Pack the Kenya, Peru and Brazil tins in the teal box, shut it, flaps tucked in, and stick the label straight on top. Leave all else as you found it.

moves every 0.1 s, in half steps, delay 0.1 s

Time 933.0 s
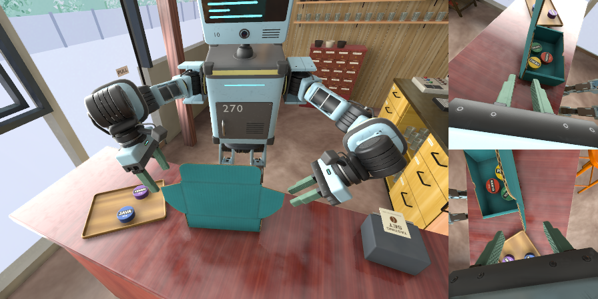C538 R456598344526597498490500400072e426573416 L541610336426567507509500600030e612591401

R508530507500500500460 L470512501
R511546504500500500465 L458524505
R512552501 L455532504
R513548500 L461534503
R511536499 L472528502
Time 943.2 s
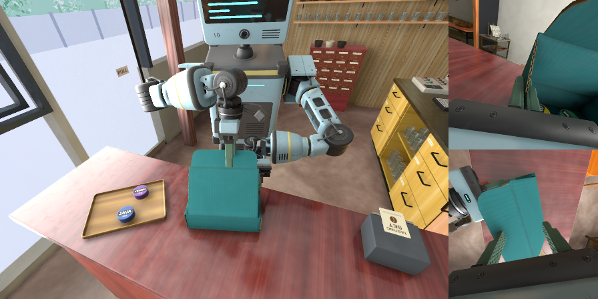C538 R503600365497598478488478403069e440566412 L522626355494508400400497506002e602612403

R503550514
R503550510
R499548498
R497544488
R497538484
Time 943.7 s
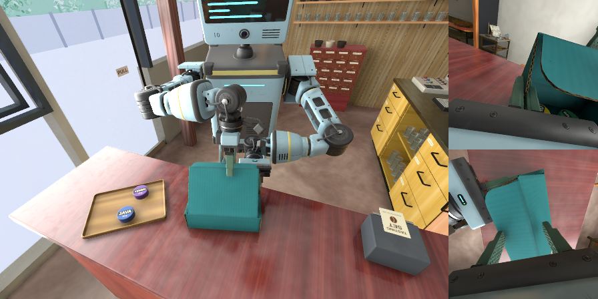C538 R504611366498598478488478403070e437572412 L522627356494508401400497506002e602612403

R497530484
R497520490
hold
hold
hold
R500504500500500500460
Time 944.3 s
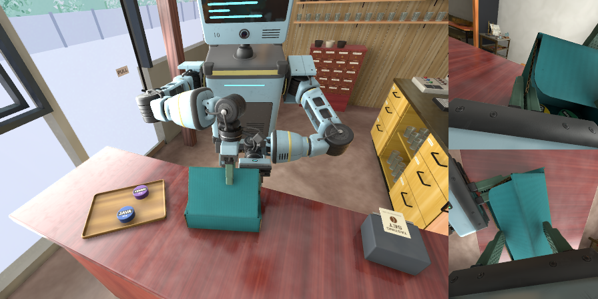C538 R503616363498598479488479403070e437576411 L522627355494509401400497506002e602612403

hold
hold
hold
hold
hold
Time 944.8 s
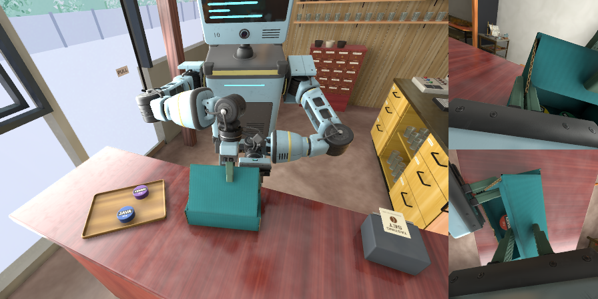C538 R503616362497597477487477404034e438575411 L522626356493508401400496507002e602612403

hold
R502506508504498500494
hold
hold
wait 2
R503506510504498498507 L501500493503496496522
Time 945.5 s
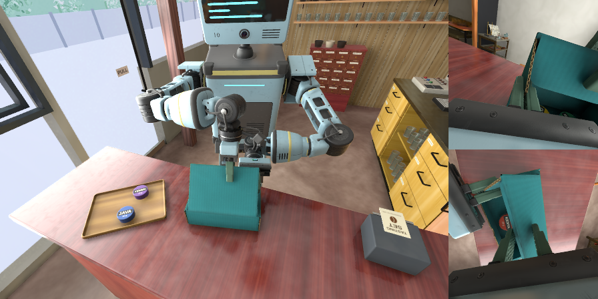C538 R503616362497597477487477404032e438575411 L522626356493508401400496507002e602612403

hold
hold
hold
hold
L500500500500500500500
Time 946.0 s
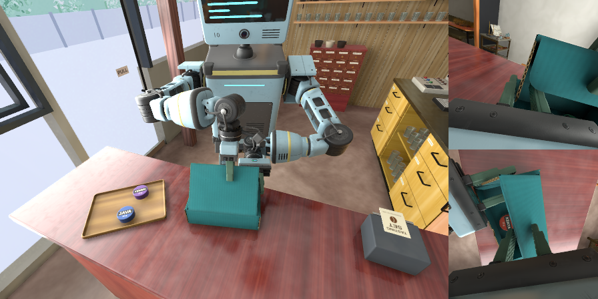C538 R503616363498597478488477403031e437575411 L522627355495509401400497505024e602612403

L502498508
L502498521
L501496539
R500506500 L503494556e496506502
L521494552499502494500e513496500
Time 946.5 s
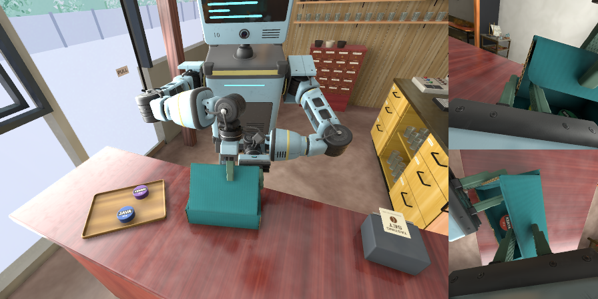C538 R503616363498598478488478403031e437575411 L523626362495509401400497505024e602613403

L549494532496504482500e546482504
L573494509494506474500e574470511
L581490492493506468500e588458517
R495508503497502504500 L589494481492504466500e594454524
R497514508491502504500 L579492480491508467500e590452530
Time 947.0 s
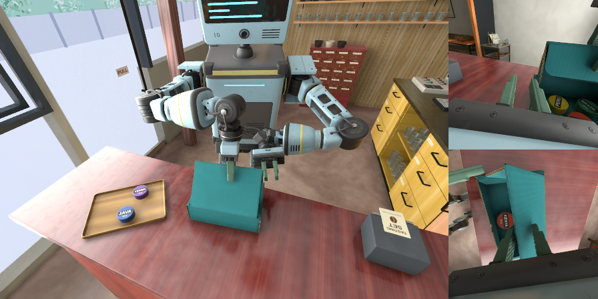C538 R504616363498597478488478403031e437576411 L538623367491506401402518510024e615607405

R500522513482500504500 L575494479492508466500e584456535
R499528516473500504500 L573492480492508466500e580458541
R499532516470500506500 L573494480493508468500e576460547
R499532516470500506500 L573494480493508468500e571462555
R500532513471500505500 L572494479492508466500e567464561
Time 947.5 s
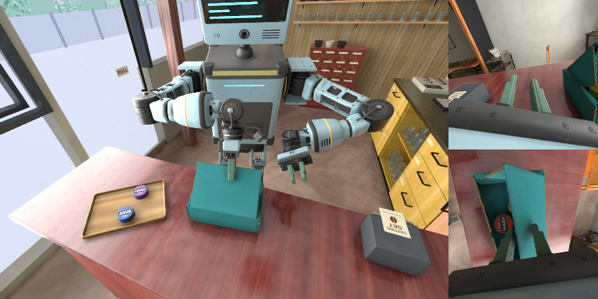C538 R504621367494590456489456411031e433577412 L559622362484502401414549515024e638595416

R500534513471502505500 L572494479492508466500e563470565
R499532512473500504500 L573496480492508466500e556474566
R500528509478500504500 L573496480492508466500
R499518507486500503500 L573492480493508468500
R500510504494500501500 L573494480493508468500
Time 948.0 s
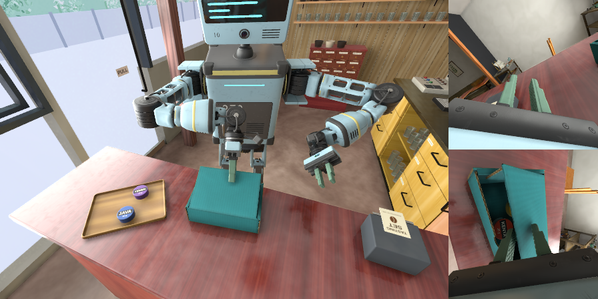C538 R504628370491576435491435425031e432581413 L579620356477501403435575516024e655587433

L573494480492508466500
L571494481492508466500
L571494481491508467500
L571494481491508469500
L574494482493508468500
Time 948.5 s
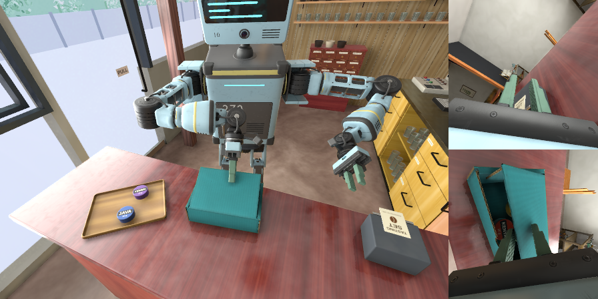C538 R504629370491575434491434426031e432582413 L598618351469502405463592513024e664586452

L574496482492508466500
L571496481492508466500
L571496481493508468500
L564496485493506472500
L550500489496504478500
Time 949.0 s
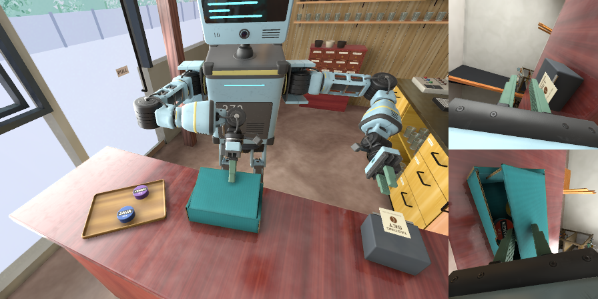C538 R504629370492575434491434426031e432582413 L618617346463506407494599508024e667586462

L530498492497504486500
hold
hold
hold
L500500500
R500502500502500499517
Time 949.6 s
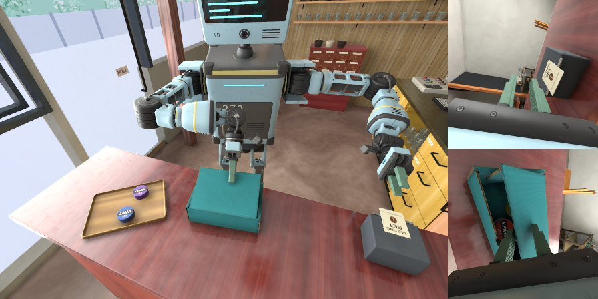C538 R504629370492575434491434426031e432582413 L623617344462507408503600507024e668586464

R500504504510504497500
R500506509519508498500e505494497
R501506511527510496500
R500506513532510493500
R500508513537508493500
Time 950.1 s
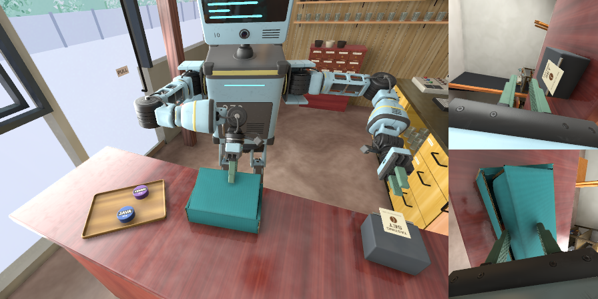C538 R505630372490584447485446417049e433581412 L624617344462507408503600507024e668587464

R501508511539504492500
R502508508537502493500
R502508508536500492500
R501510506538500491500
R500514504536500492500
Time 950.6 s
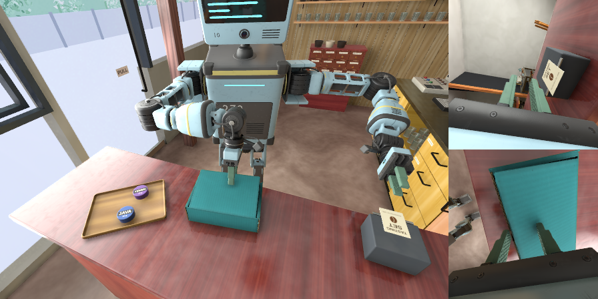C538 R505632375496598479480479404048e434584412 L623617344462507408503600507024e668587464

R500520504537500493500
R501526502534500492500
R500526500528500493500
R500524500522500496500
R500516500513500498500
